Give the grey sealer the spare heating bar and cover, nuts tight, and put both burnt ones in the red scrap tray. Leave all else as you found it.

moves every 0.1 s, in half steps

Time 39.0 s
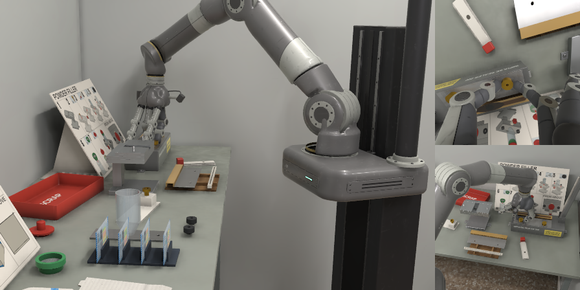C513 R450602708498600495454495411025t500474676i530620661m500522678r470615666e519493652

R502500499500604500500i500503497m500505500r500504497
R501500497500602500500i500504496r500507494
R500498500500602500500i500505496
R500500500500604500500t500501500i500506495m500498500r500507493
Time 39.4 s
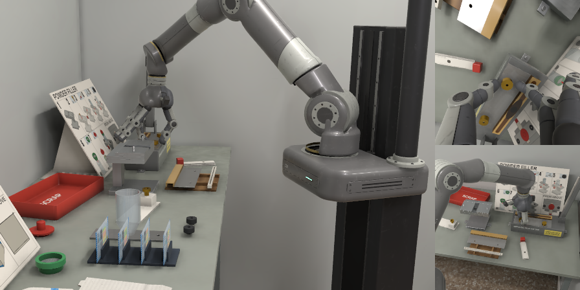C513 R450602708495600498404495471032t500471676i530619662m500527678r470618663e516492645

R500502500500602500500t500510497i500504497m500485495r500505496
R502502499500578500500t500505500i500503497m500495500r500506494
R501502497500530500500t500507498m500490497r500505496
R499502498500478500500t500517494i500498501m500476490r500500499
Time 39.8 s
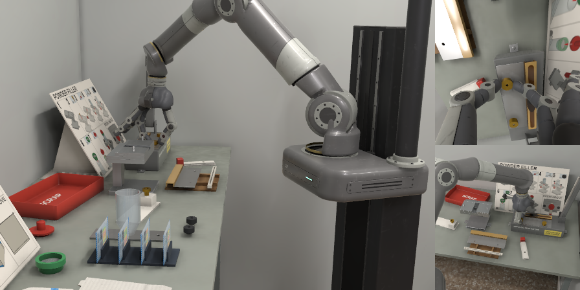C513 R450602708495600501403495525021t500476675i530621660m500520677r470620661e513492640

R500502500500432500500t500525489i500495504m500463480r500496503
R500500500500404500500t500521491i500493506m500469485r500493506
R500500500500396500500t500520492i500494504m500471487r500494504
R500500500500396500500t500517494i500496503m500474489r500496503
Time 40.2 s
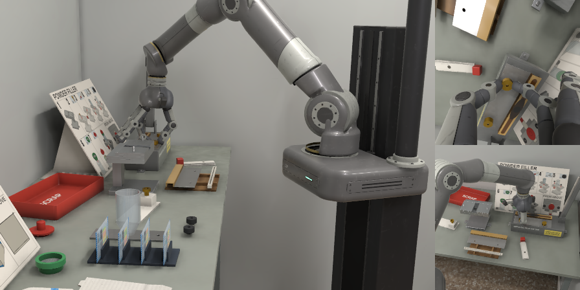C513 R450602708495600498404495471018t500478675i530613667m500519676r470613667e517492646

R500500500500398500500i500496503m500475489r500496503
R500500500500398500500t500516494i500494504m500476490r500494504e507506523
R500500500500396500500t500515495i500498502m500477491r500498501
R500500500500406500500t500511496m500483493
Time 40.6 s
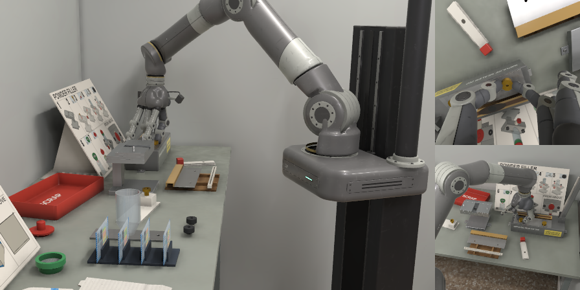C513 R449602708498600495454495411018t500478675i530607671m500519677r470607671e519493652

R501498502500450500500t500504499i500502499m500494498r500503498
R501496502500502500500t500499500i500501499m500501500
R500498500500552500500t500498500m500501500
R500498500500588500500t500497500m500502500
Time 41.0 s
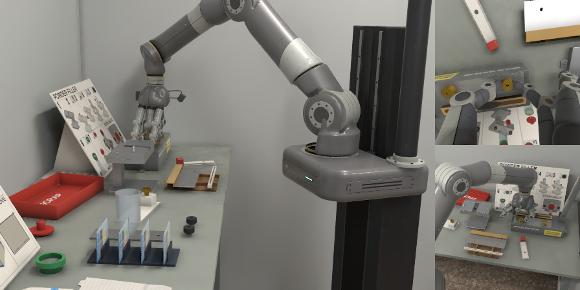C513 R450602708498600495468495405022t500476675i530608670m500521677r470610669e519493653

R500498500500602500500t500497500m500502500
R502500499500602500500m500501499
R502500499500602500500
R499498498500604500500t500501500i500512491m500501501r500512491
